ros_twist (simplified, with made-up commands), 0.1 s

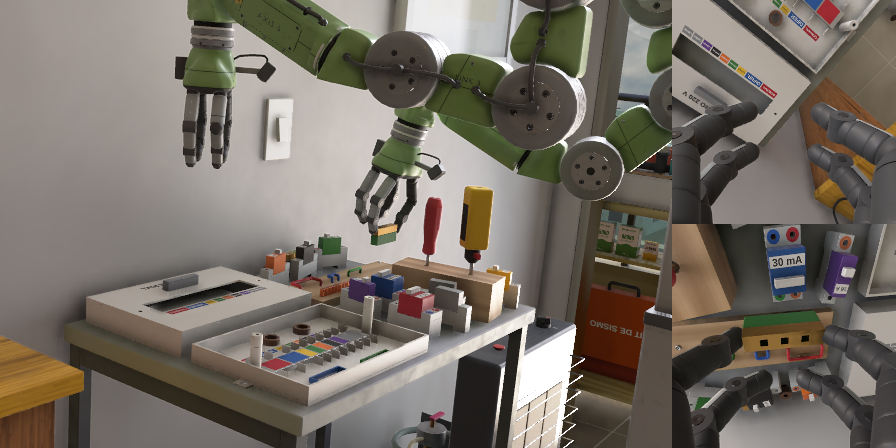R 471 -69 993, 21 11 -97, 2 99 11, 55, tips 18 -35 147, 18 36 147, -18 17 144, -18 -17 143. L 526 309 1127, 0 0 -100, -60 80 0, 39, tips 18 27 146, 18 -28 147, -18 -28 147, -18 28 147. Base. Camera -369 1241 1313, 57 -80 -21, -80 -59 8

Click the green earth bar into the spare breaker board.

right_twist: {linear: {x: -0.113, y: 0.206, z: -0.010}, angular: {x: 0.00, y: 0.00, z: 0.00}}
right_gripper: {position: 0.040}
right_thumb: {thumb_x: 0.000, thumb_y: 0.000, thumb_z: 0.000}
right_index: {index_x: 0.000, index_y: 0.000, index_z: 0.000}
right_middle: {middle_x: 0.000, middle_y: 0.000, middle_z: 0.000}
right_ring: {ring_x: 0.000, ring_y: 0.000, ring_z: 0.000}
left_twist: {linear: {x: 0.000, y: 0.000, z: 0.000}, angular: {x: 0.00, y: 0.00, z: 0.00}}
left_gripper: {position: 0.038}
left_thumb: {thumb_x: 0.000, thumb_y: 0.000, thumb_z: 0.000}
left_index: {index_x: 0.000, index_y: 0.000, index_z: 0.000}
left_middle: {middle_x: 0.000, middle_y: 0.000, middle_z: 0.000}
left_ring: {ring_x: 0.000, ring_y: 0.000, ring_z: 0.000}
cmd_vel: {linear: {x: 0.000, y: 0.000}, angular: {z: 0.00}}
